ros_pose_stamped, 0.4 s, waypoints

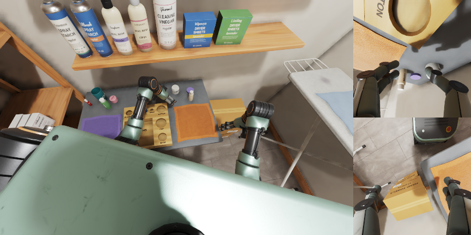R 433 -238 91, 0 0 -100, 0 100 0, 126, tips 0 -75 146, 12 74 147, -12 74 147. L 557 182 95, 37 -31 -87, 62 79 -2, 53, tips 0 36 145, 12 -35 147, -12 -35 147. Base. Camera 115 17 728, 44 12 -89, 26 -97 0
right_pose: {position: {x: 0.4325, y: -0.2377, z: 0.0915}, orientation: {x: 0.000, y: -1.000, z: 0.001, w: 0.001}}
right_gripper: {position: 0.1261}
right_thumb: {thumb_x: 0.0000, thumb_y: -0.0749, thumb_z: 0.1456}
right_index: {index_x: 0.0115, index_y: 0.0736, index_z: 0.1467}
right_middle: {middle_x: -0.0115, middle_y: 0.0736, middle_z: 0.1467}
left_pose: {position: {x: 0.5572, y: 0.1824, z: 0.0947}, orientation: {x: 0.314, y: 0.915, z: -0.091, w: 0.235}}
left_gripper: {position: 0.0535}
left_thumb: {thumb_x: 0.0000, thumb_y: 0.0357, thumb_z: 0.1453}
left_index: {index_x: 0.0115, index_y: -0.0348, index_z: 0.1466}
left_middle: {middle_x: -0.0115, middle_y: -0.0348, middle_z: 0.1468}
base: {forward: 0.0000, left: 0.0000, turn_left: 0.000}

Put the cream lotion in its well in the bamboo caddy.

right_pose: {position: {x: 0.4325, y: -0.2380, z: 0.0915}, orientation: {x: 0.000, y: -1.000, z: 0.000, w: 0.001}}
left_pose: {position: {x: 0.6254, y: 0.1239, z: 0.0700}, orientation: {x: 0.529, y: 0.809, z: -0.141, w: 0.214}}
left_gripper: {position: 0.0540}
left_thumb: {thumb_x: 0.0000, thumb_y: 0.0361, thumb_z: 0.1451}
left_index: {index_x: 0.0115, index_y: -0.0349, index_z: 0.1465}
left_middle: {middle_x: -0.0115, middle_y: -0.0354, middle_z: 0.1467}
base: {forward: 0.0000, left: -0.0001, turn_left: 0.000}
